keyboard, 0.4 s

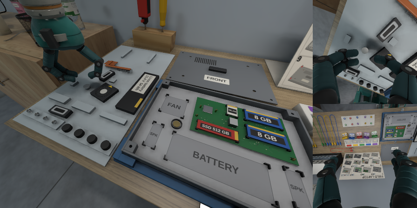R 468 -249 49, 0 100 0, -93 0 37, 126, tips 0 -75 146, 12 74 147, -12 74 147. L -211 200 272, -4 100 -1, 99 4 13, 32, tips 0 28 129, 12 -21 131, -12 -20 131. Base. Head 22 49. Camera 236, 0 75 66, 100 0 0

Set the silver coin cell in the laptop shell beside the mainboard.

L> a1 f8 x11 thumb 0 -3 0 index 0 1 0 middle 0 1 0
